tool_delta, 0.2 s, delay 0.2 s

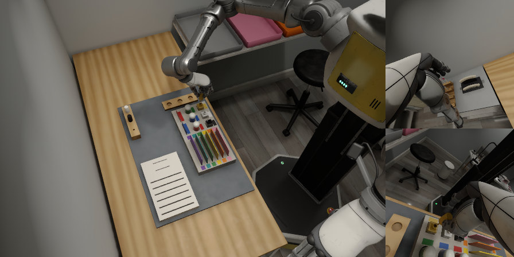R 42 1017 886, 4 100 0, 99 -4 17, 11, tips 16 37 133, 26 65 135, 6 63 135, -11 47 60. L 234 599 141, 0 100 0, 81 0 59, 104, tips 9 10 133, 25 -112 135, 7 -113 135, -11 -113 131. Base. Camera 1156, 0 82 57, 100 0 0

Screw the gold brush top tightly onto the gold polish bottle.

R500499504500500500489t498514496i498492497m500494497r500499500 L500500500 B500500500
